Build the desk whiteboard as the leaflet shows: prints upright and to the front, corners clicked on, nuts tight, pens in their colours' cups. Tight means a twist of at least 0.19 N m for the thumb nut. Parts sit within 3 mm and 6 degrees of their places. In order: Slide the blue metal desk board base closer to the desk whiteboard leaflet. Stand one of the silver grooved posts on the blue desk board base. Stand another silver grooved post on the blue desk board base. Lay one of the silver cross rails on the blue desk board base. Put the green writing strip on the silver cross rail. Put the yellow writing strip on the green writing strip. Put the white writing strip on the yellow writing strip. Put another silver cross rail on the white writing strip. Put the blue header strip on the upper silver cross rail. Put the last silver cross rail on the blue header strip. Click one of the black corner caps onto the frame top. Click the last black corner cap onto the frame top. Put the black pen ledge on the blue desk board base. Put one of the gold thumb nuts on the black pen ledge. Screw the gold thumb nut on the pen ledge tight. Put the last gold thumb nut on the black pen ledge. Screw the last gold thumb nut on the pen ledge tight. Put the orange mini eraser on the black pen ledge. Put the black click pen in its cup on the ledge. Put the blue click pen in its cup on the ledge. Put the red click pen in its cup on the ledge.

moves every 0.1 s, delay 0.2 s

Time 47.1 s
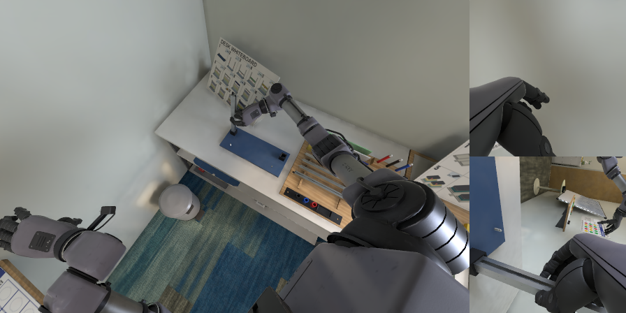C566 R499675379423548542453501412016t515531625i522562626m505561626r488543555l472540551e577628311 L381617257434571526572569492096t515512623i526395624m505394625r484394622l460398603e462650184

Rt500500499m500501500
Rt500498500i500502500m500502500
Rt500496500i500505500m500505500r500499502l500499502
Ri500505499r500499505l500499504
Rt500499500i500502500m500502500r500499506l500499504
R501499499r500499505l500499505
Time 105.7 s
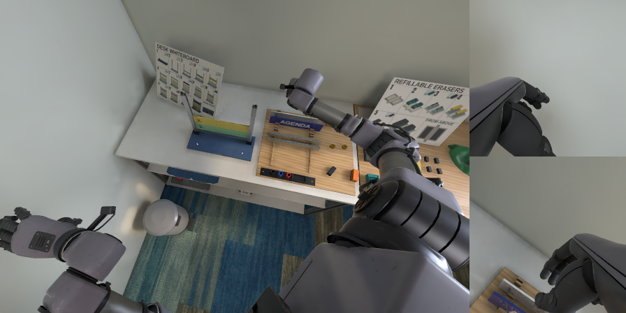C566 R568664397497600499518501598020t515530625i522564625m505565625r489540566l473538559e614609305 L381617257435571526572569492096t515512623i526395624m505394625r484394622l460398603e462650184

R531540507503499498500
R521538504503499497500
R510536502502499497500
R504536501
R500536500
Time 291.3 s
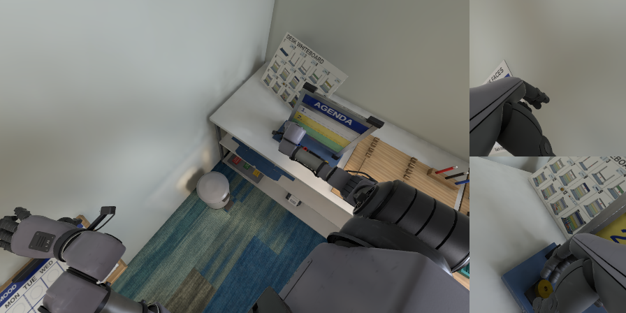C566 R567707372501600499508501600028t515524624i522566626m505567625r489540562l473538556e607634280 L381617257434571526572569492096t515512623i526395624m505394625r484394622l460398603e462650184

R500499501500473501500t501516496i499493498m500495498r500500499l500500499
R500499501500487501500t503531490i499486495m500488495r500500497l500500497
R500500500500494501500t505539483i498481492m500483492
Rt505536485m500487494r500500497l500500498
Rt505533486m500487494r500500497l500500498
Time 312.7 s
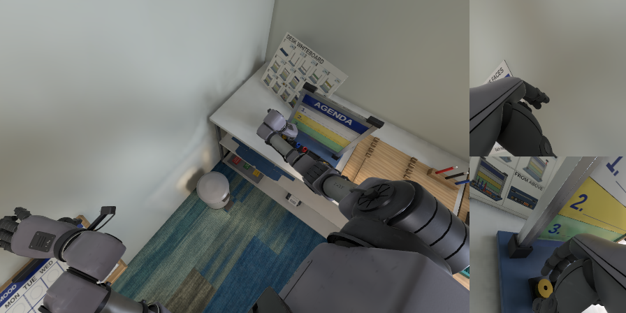C566 R567705371500600500599500517034t515522624i523571626m505571625r489540566l473537559e573642292 L381617257434571526572569492096t515512623i526395624m505394625r484394622l460398603e462650184

R497479475506491499500t500499500i500501500m500502500
R496482462508489500500
R497481457510488501500
R498480460510489501500t500499500i500501500m500501500
R498480465508491501500
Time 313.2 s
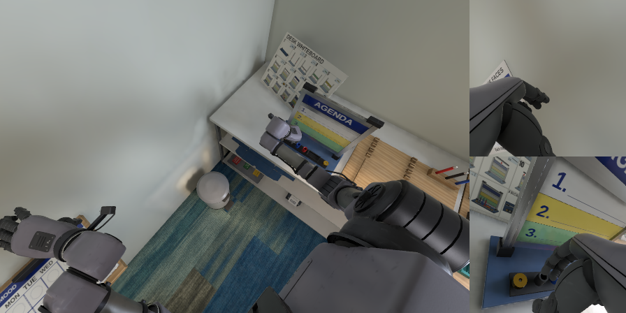C566 R566693357500599513595496532037t515521624i523573626m505573625r489540566l473537559e589645275 L381617257434571526572569492096t515512623i526395624m505394625r484394622l460398603e462650184

R498480470507492502500t500498500i500502500m500501500
R499482474506493502500
R500489484
R499497495501499500500
hold
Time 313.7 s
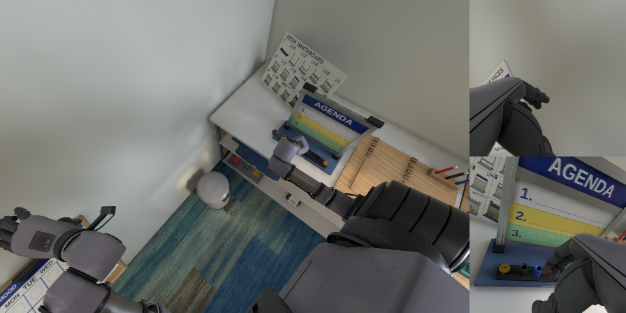C566 R565683343495597524590494543040t514519624i523575626m505574626r489540566l473537559e600643260 L381618257434571526572569492096t515512623i526395624m505394625r484394622l460398603e462650184

hold
hold
B495499493
B486497482
B475494468
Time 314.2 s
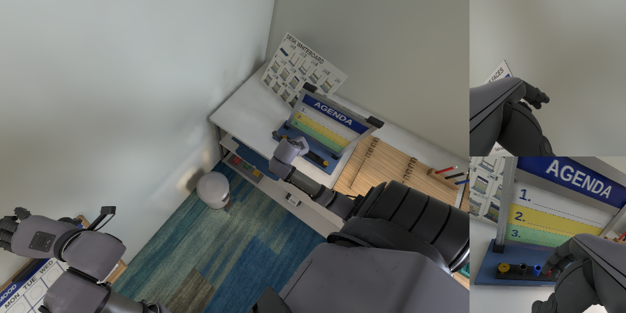C566 R565683343495597525590493543041t514519624i523575626m505574626r489540566l473537559e599643260 L381617257434571526572569492096t515512623i526395624m505394625r484394622l460398603e462650184

B464492456
B455491445
B449490436
B443490429
B441489426
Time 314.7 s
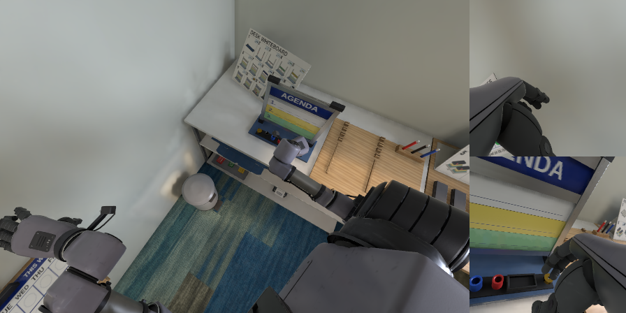C566 R565683343495597525590494543041t515519624i523575626m505574626r489540566l473537559e596643263 L380617258434571526571569492096t515512623i526395624m505394625r484394622l460398603e460650184

B438489422
B439489424
B439489425
B444490431
B450491437
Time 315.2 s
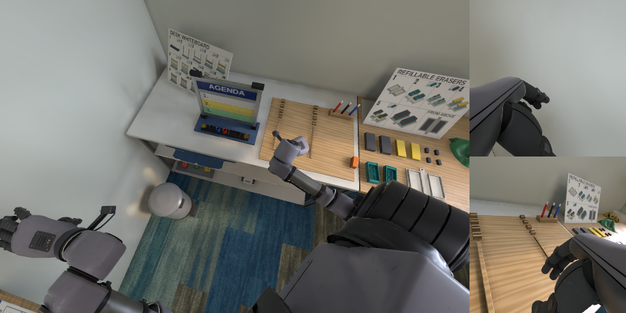C566 R565683343495597524590494544041t515519624i523575626m505574626r489540566l473537559e595643263 L381618257434571525572569492096t515512623i526395624m505394625r484394622l460398603e460650184

R498500500 B457492444
B465493454
B475494468
B485496481
hold
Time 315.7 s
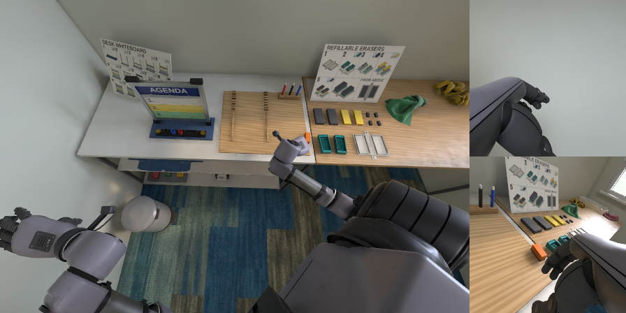C566 R565683343495597525590494544041t515519624i523575626m505574626r489540566l473537559e600643260 L381618257434571525572569492096t515512623i526395624m505394625r484394622l460398603e462650184

R498500501500500500500
hold
R500500500
hold
hold
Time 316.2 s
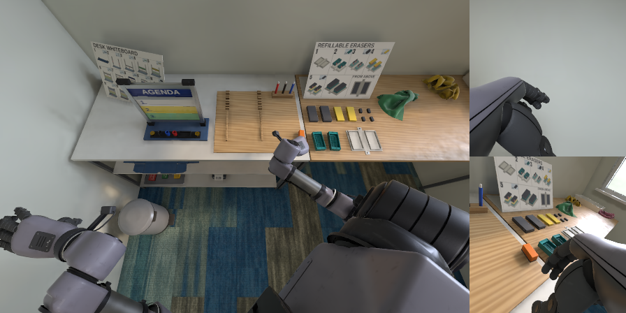C566 R565683343495597525590494544041t515519624i523575626m505574626r489540566l473537559e600643260 L381617257434571526572569492096t515512623i526395624m505394625r484394622l460398603e462650184

hold
R507505510498504499500
R515510522496509498500
R522514534494515497500
R527517541492518497500
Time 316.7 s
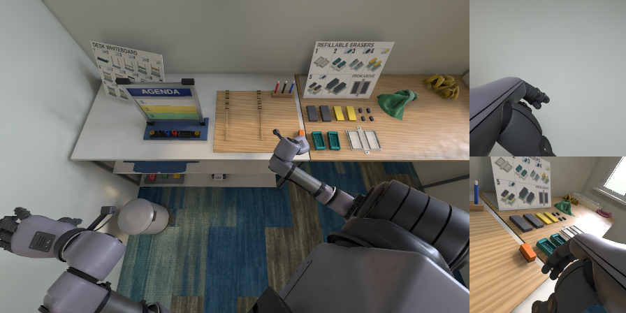C566 R568686347498597522592494538041t515519624i523575626m505574626r489540566l473537559e600642265 L381617257434571526572569492096t515512623i526395624m505394625r484394622l460398603e462650184

R529516540492518498500
R529513536492517499500
R527511531493516500500
R525510528494515500500
R524514526495514501500
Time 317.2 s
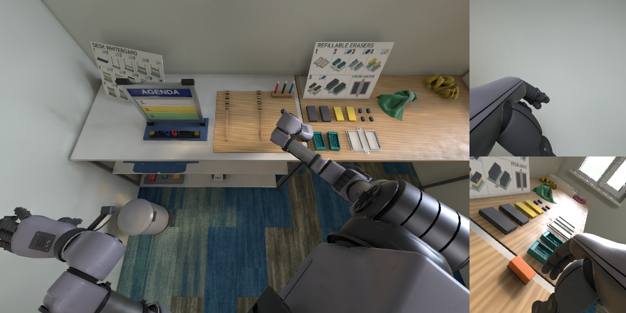C566 R583694366505600507600495508041t515519624i523575626m505574626r489540566l473537559e593638288 L381617257434571526572569492096t515512623i526395624m505394625r484394622l460398603e462650184

R522518524496512502500
R515523515497508501500
R505525505499503500500
R499523499
R499517498
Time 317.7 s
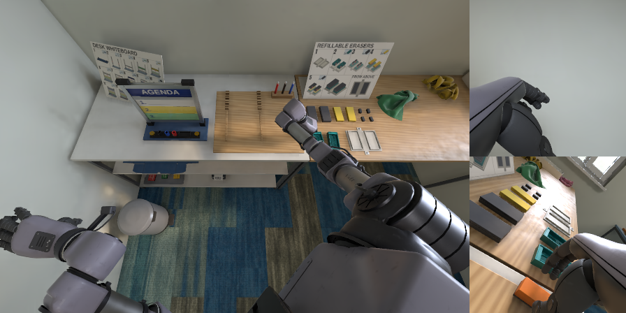C566 R592704376503600499599497490041t515519624i523575626m505574626r489540566l473537559e581635300 L381617257434571526572569492096t515512623i526395624m505394625r484394622l460398603e462650184

R500507500
R500502500
hold
hold
hold
R500501500
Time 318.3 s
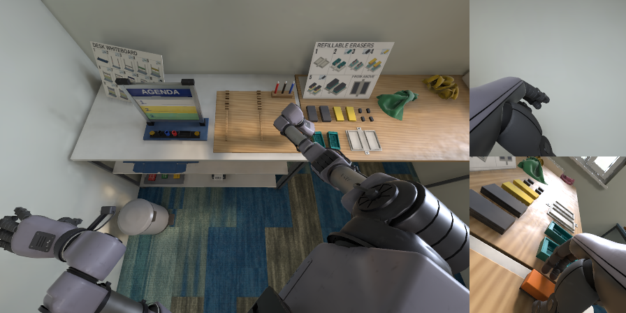C566 R592708376504600500600496491041t515519624i523575626m505574626r489540566l473537559e578636300 L381617257434571526572569492096t515512623i526395624m505394625r484394622l460398603e462650184

Rt500502500i500497500m500498500
Rt500506500i499494500m500494500
Rt500509500i499491500m500491500
Rt500511500i499489500m500489500
Rt500511500i499493500
Rt501501500i500498500m500499500
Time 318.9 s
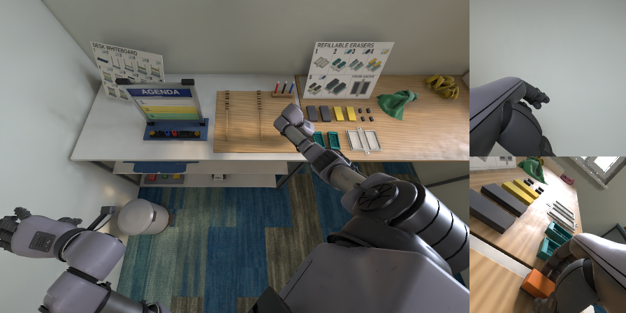C566 R592708376504600500600496491027t515526624i522567626m505567626r489540566l473537559e578636300 L381617257434571526572569492096t515512623i526395624m505394625r484394622l460398603e462650184

Rt502514495i499492497m500493496r500500499l500501499
Rt504529488i499484494m500486493r500500497l500500498
R500498500t505539482i498479492m500481491l500500497
R500488500r500500497
R497477499500499500500t505538482i498478492m500481491r500500497l500500498
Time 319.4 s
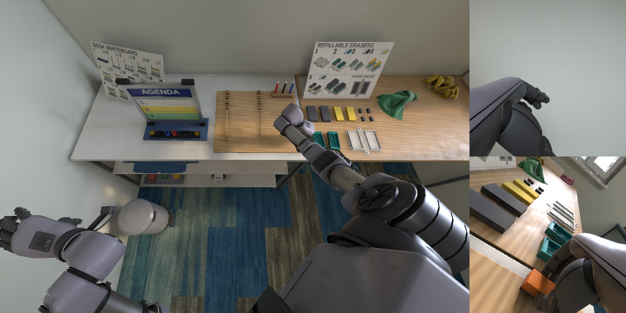C566 R592708376504600500600496491020t515529624i522564626m505564625r489540564l473538558e578636300 L381617257434571526572569492096t515512623i526395624m505394625r484394622l460398603e462650184

R483474495499492501500l500500498
R466479488498485501500i498478491r500500497l500500498
R453482482497480502500
R446481478498477502500r500501497l500501498
R446479477499476503500
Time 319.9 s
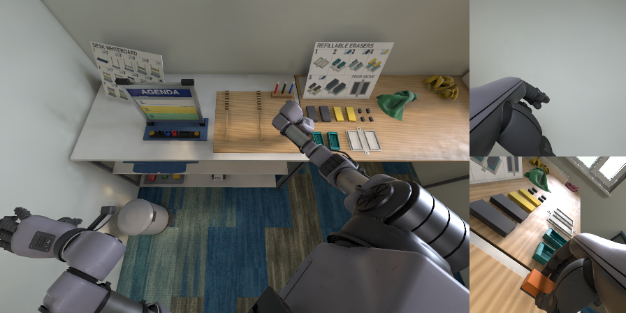C566 R585698373503600499600497502020t514529624i522564626m505564625r489540560l473537555e584637296 L381618257434571526572569492096t515512623i526395624m505394625r484394622l460398603e462650184

R448479477499477504500
R457483480499481504500r500501498l500501498
R470488486499487503500
R484493492499493502500
hold
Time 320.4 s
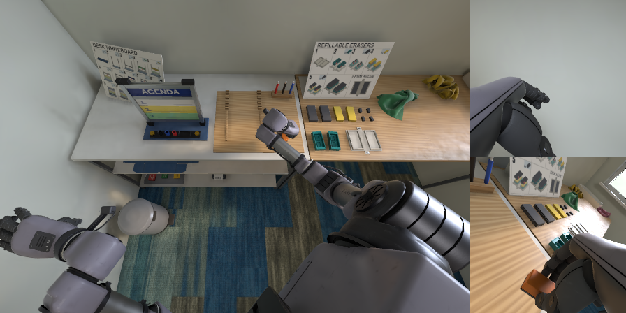C566 R557687361498600498590502543020t514529624i522564626m505564625r488542557l473539552e580645282 L381617257434571526572569492096t515512623i526395624m505394625r484394622l460398603e462650184

hold
hold
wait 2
R499500501
hold
R499500500
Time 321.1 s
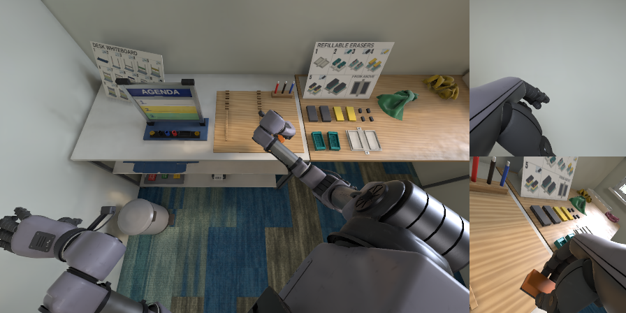C566 R554686360497600497589504546020t514529624i522564626m505564625r488542556l472539551e580645282 L381617257434571526572569492096t515512623i526395624m505394625r484394622l460398603e462650184

hold
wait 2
B501499504
B503496514
B505491528
B508487542
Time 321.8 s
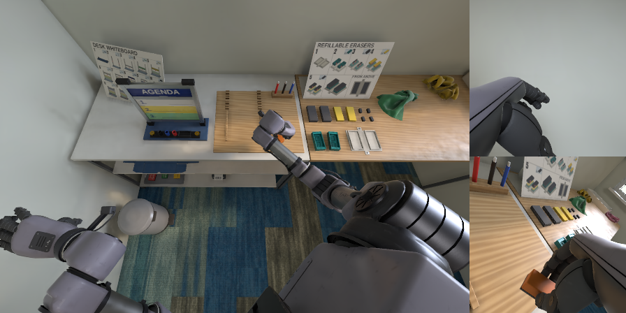C566 R554686360497600497589504546020t514529624i522564626m505564625r488542556l472539551e579645282 L381617257434571526572569492096t515512623i526395624m505394625r484394622l460398603e462650184

B511483555
B513480565
B514479570
B515478574
B515477576
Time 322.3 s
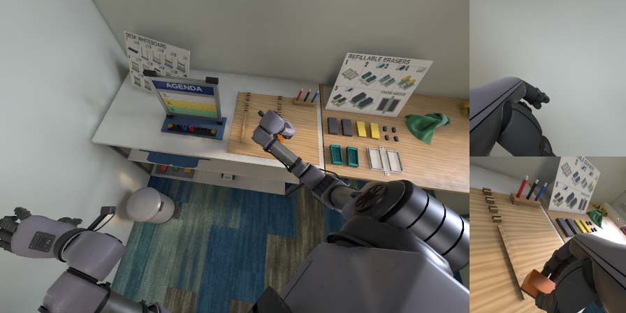C566 R554686360497600497589504546020t514529624i522564626m505564625r488542556l472539551e579646282 L381617257434571526572569492096t515512623i526395624m505394625r484394622l460398603e462650184

B514479571
B513480565
B511483555
B508487542
B506491530
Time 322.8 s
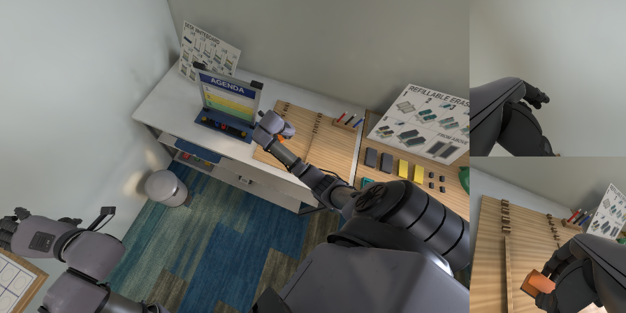C566 R554686360497600497589504546020t514529624i522564626m505564625r488542556l472539551e578646284 L381617257435571526572569492096t515512623i526395624m505394625r484394622l460398603e462650183

B503496515
hold
hold
hold
hold
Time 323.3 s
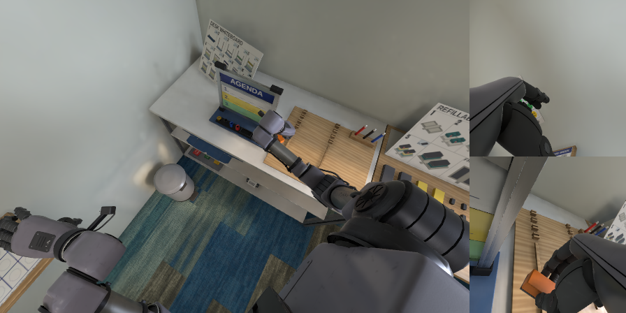C566 R554686360497600497589504546020t514529624i522564626m505564625r488542556l472539551e579645282 L381617257434571526572569492096t515512623i526395624m505394625r484394622l460398603e462650184

hold
hold
R490504507497501502500
R479508513495503503500
R471509513497504503500t507538482r500501500l500501500
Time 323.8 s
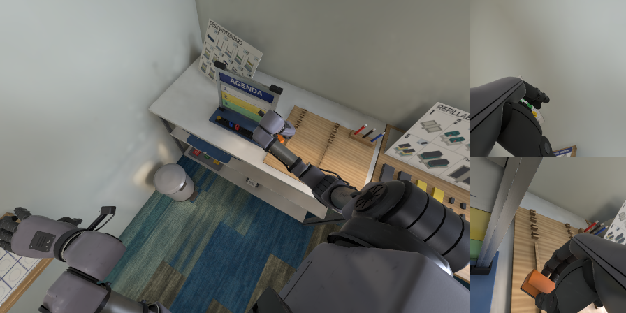C566 R553687360496600495589506545020t514529624i522564626m505564625r488542556l472539551e577645283 L381618257434571526572569492096t515512623i526395624m505394625r484394622l460398603e462650184

R469508509500503503500
R465507507503497502500
R461505509505490501500
R460506514504483500500
R465507518502478498500
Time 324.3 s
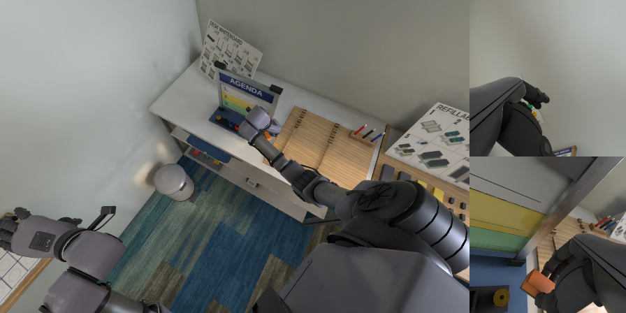C566 R535691366492600495587509548020t515529624i522564626m505563625r488543556l472540551e559646286 L381617257434571526572569492096t515512623i526395624m505394625r484394622l460398603e462650184

R472508520501476497500
R476509519501478497500
R480510516502482498500
R482510514503485499500
R484511513504487501500
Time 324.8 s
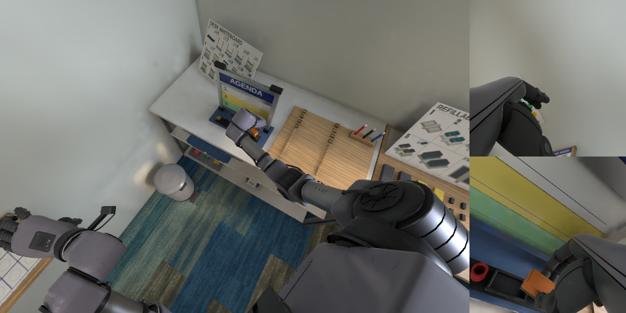C566 R520695376498600495563505577020t515529624i522564626m505563625r488543556l472540551e547644288 L381617257434571526572569492096t515512623i526395624m505394625r484394622l460398603e462650184

R486511512504489502500
R493507507503494501500t506537482m500482492
R498503502
hold
hold
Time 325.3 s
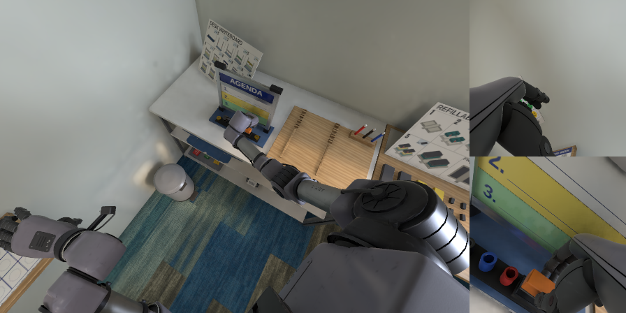C566 R514699380498600500551501586020t515529624i522564626m505563625r488543556l472540551e544643288 L381617257434571526572569492096t515512623i526395624m505394625r484394622l460398603e462650184

hold
hold
R501500500
R502500500
hold
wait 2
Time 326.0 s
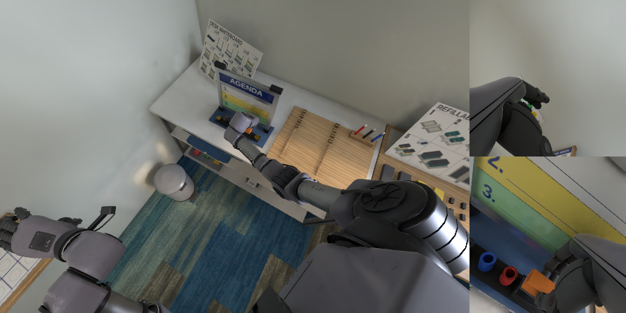C566 R514700380497600500551501586020t515529624i522564626m505563625r488543556l472540551e545644288 L381617257434571526572569492096t515512623i526395624m505394625r484394622l460398603e462650184

R500501500500499500500
R500503500
R500505499500499500500
R499505499500499500500
R500506499
R500506500
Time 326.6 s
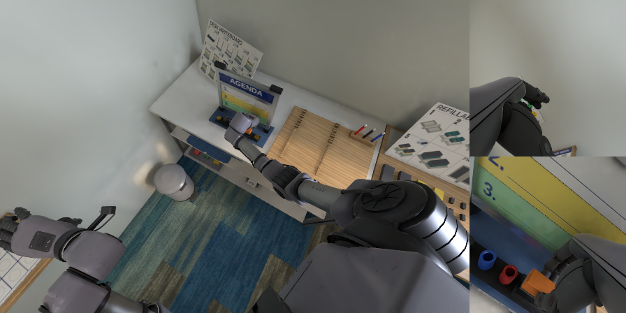C566 R514701380497600500549501587020t515529624i522564626m505563625r488543556l472540551e545644288 L381617257434571526572569492096t515512623i526395624m505394625r484394622l460398603e462650184

R500506500t505537483
R499505500
R500506500
R500506500
hold
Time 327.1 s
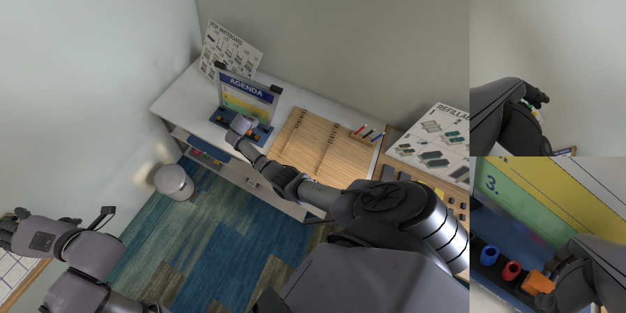C566 R514704380498600500549501587020t515529624i522564626m505563625r488543556l472540551e544644288 L381617257434571526572569492096t515512623i526395624m505394625r484394622l460398603e462650184

hold
R500500500
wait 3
Rt505536484i498480492m500483492
Rt502518495i499490497m500492497
Rt500499500i500500501m500499500
Ri500501500m500501500
hold
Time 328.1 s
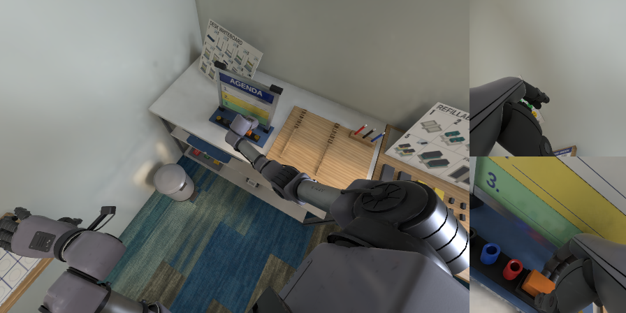C566 R514705380498600500549501587021t514527624i522564626m505564625r488543556l472540551e544644288 L381617257434571526572569492096t515512623i526395624m505394625r484394622l460398603e462650184

Rt500501499i500501499m500501499
Rt500500499i500501500m500501500
Rt500496500i500505500m500505500r500500501l500500501
Rt501496500m500506500r500499505l500499504
Rt501498501i500503500m500504500l501498505
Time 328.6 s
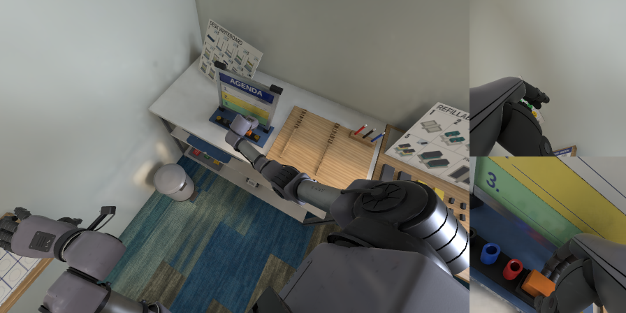C566 R514705380498600500549501587027t514525624i522567626m505567625r488543556l472540551e544644288 L381617257434571526572569492096t515512623i526395624m505394625r484394622l460398603e462650184

Rm500501500r500499505l501498506
R500493499500500499500t500499500i500501499m500501500r500499505
R501482498500501497500t500499500i500501500l500500503
R503480496499504492500r500499503
R506486492498509485500r500499502l500500501
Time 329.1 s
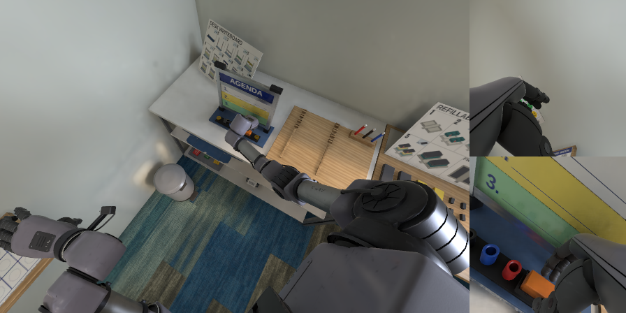C566 R514703380499600500549501587033t515523624i523570625m505571625r489541563l473538558e544644288 L381617257434571526572569492096t515512623i526395624m505394625r484394622l460398603e462650184

R509490487499514481500t500501500m500499500
R514490483500518480500
R520492480501520483500
R525497481502521489500
R529503484503519495500
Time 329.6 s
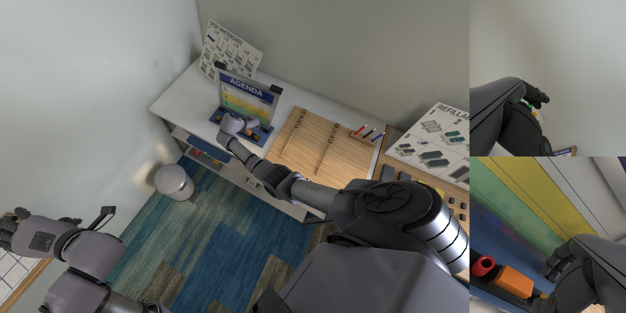C566 R522695372528596496568484571033t515523624i523571626m505571625r489540566l473538559e536641288 L381617257434571526571569492096t515512623i526395624m505394625r484394622l460398603e462650184

R533507486504517499500
R542510487505517503500
R553513486507518506500i500499500
R558512489508515508500t500501500m500499500
R556509494507509508500
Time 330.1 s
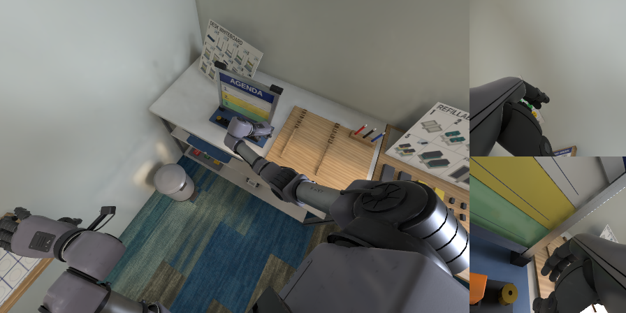C566 R539698365526596494586479546033t515523624i523571626m505571625r489540566l473538559e543644287 L380617257434571526572569492096t515512623i526395624m505394625r484394622l460398603e462650184

R549502499506503507500
R542497503505499505500i500499500
R545491507503495501500
R552486511502491498500
R558483514500490495500t500501500
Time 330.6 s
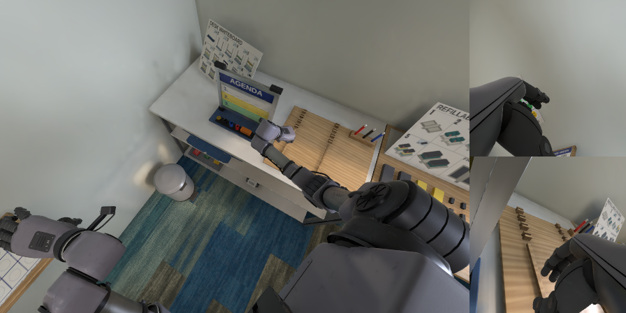C566 R565701364514599504592485536031t515524624i522570626m505570625r489540566l473538559e572647282 L381617257434571526572569492096t515512623i526395624m505394625r484394622l460398603e462650184

R559483514498491493500
R554484513497494492500
R547487510496498493500
R543489508496500494500m500499500
R542490506496502495500
